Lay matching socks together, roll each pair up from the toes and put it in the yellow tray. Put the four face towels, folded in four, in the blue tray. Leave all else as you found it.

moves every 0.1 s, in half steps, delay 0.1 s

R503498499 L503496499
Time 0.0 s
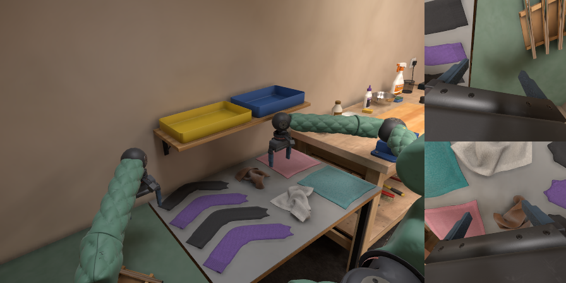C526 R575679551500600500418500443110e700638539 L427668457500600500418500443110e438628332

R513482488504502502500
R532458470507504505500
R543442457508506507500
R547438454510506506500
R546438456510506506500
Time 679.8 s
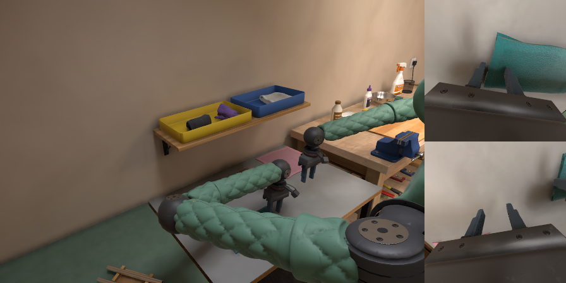C526 R601688524494600496418493443048e728605530 L556710492490599494416488447043e466638415

L500514494501500498497
L500508494500500500500
L498502495499500502494
L496500494499500502496
L496500494498500504495
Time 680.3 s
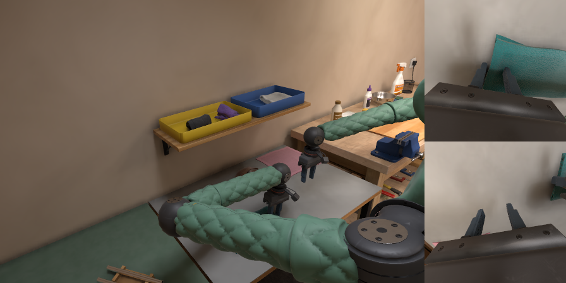C526 R601688524494600496418493443048e728605530 L556713492490599494416488447037e466640414

L496500494
L496500494497500503496
L494500493
L496500494499500502494
L496500494499500502500
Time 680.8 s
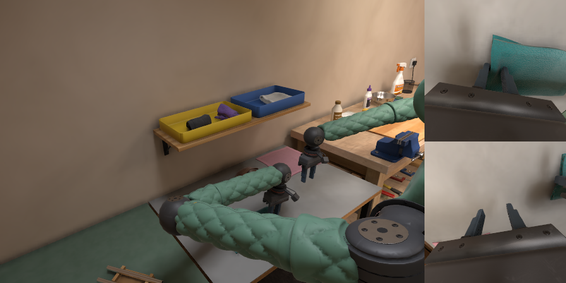C526 R601688524494600496418493443048e728605530 L555713491487599492416485448028e467639415

L496500494498500504495
L494500493
L494500493498500504495
L494500493
L494500493497500501496
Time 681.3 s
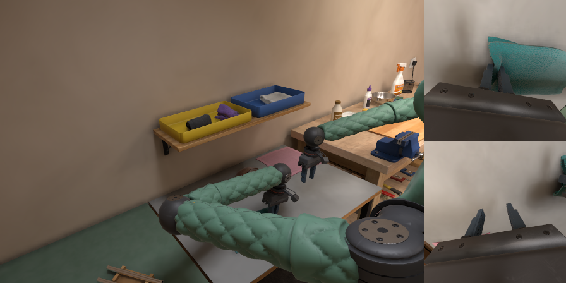C526 R601688524494600496418493443048e728605530 L554713490484598491417482448014e467639415

L492500493
L492500493499500502497
hold
L497500497500500500497
hold
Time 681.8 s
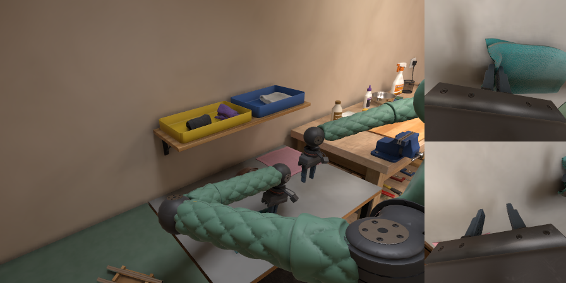C526 R601688524494600496418493443048e728605530 L552713489483598490417480448008e466638415

hold
hold
L496486494504500495500
L492474493506500491500
L489466491506500490500
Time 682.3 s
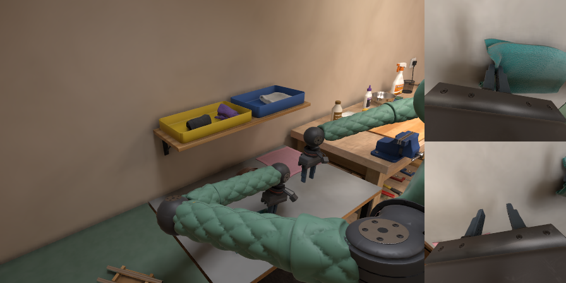C526 R601689524494600496418493443048e728605530 L552711489486599491416483448006e465638414

L490462492507500488500
L490462492509500489500e479488472
L490464492509500489500
L486464488509500484500
L477468482510500480500
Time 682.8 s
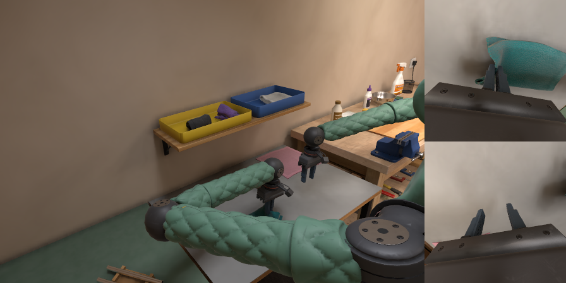C526 R602688524494600496418493443048e728605529 L549702487496600498415496447006e459635405

L473468481513500479500
L473468481513500479500
L475468481513500479500
L473470482513500479500
L473476481513500479500
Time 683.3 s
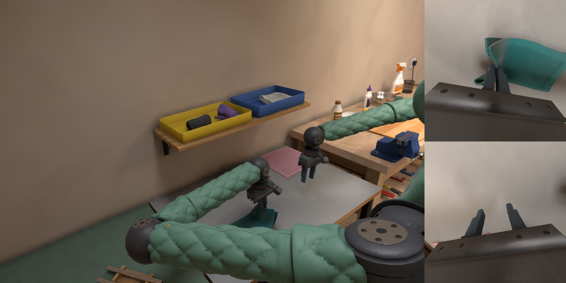C526 R601688524494600496418493443048e728605529 L542694483514599509416517448005e450636387

L470484479512500481500
L470488479512500481500
L468486478513500479500
L468486478515500480500e486506428
L472488480511500483500
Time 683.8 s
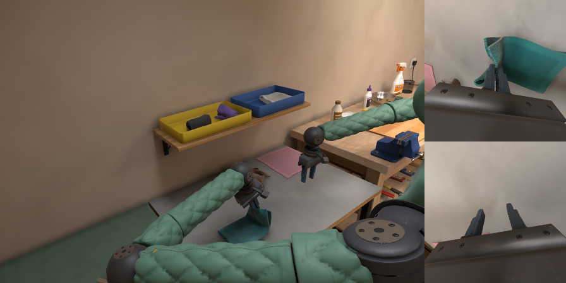C526 R601688524494600496418493443048e728605529 L534690478531593520421537451005e444638367

L482490486506500490500
L494496493
hold
hold
hold
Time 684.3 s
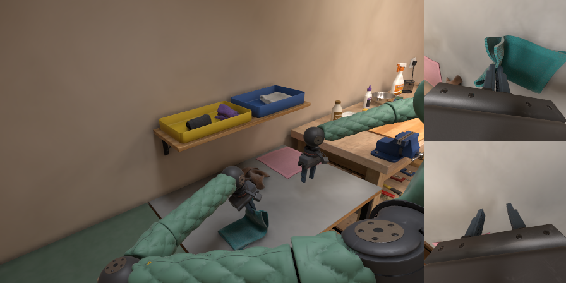C526 R601688524494600496418493443048e728605529 L531689476537590523424544452005e442638357

hold
L499496497503500499500
hold
hold
hold
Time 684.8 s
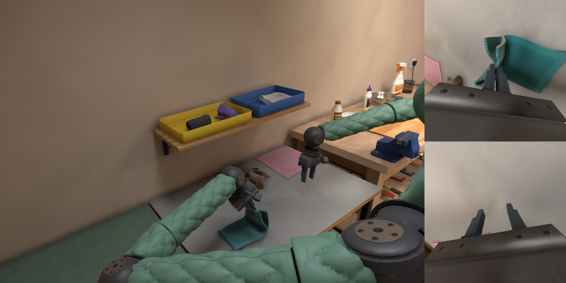C526 R601688524494600496418493443048e728605529 L531689476537590524424544453005e442638357

L487504488503500493500
L473510481508500486500
L465512475511500483500
L467512476511500483500
L466512478510500485500
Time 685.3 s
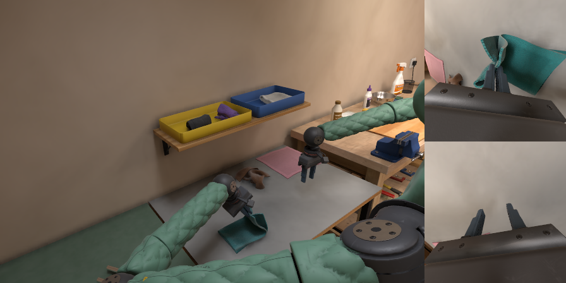C526 R601688524494600496418493443048e728605529 L526691473545584529428554455005e442640347

L466514478510500485500
L466520478511500483500
L467528476511500483500
L467534476511500483500
L468532478509500484500
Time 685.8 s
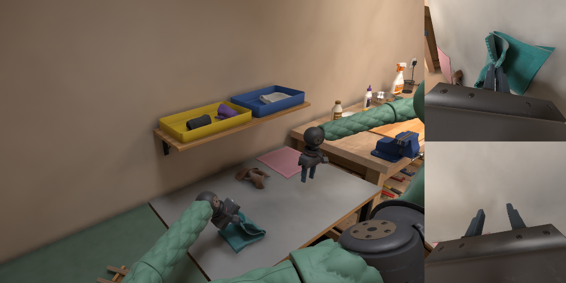C526 R601688524494600496418493443048e728605529 L517698467557574536437567461005e442644330

L474530483508500486500e506514474
L486528488506500490500
L489528491506500491500
L490526492505500493500
L494514493504500495500
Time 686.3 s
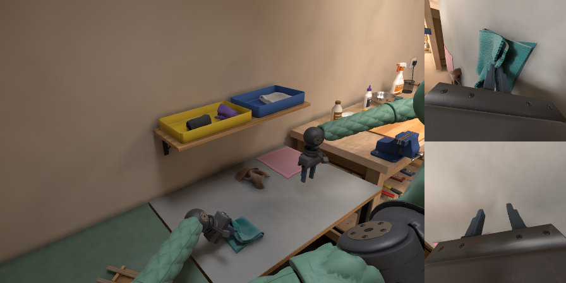C526 R601688524494600496418493443048e728606529 L511706464564565540445576466005e444647322

R501498498
L503498499
hold
hold
hold
L494498493500500500490
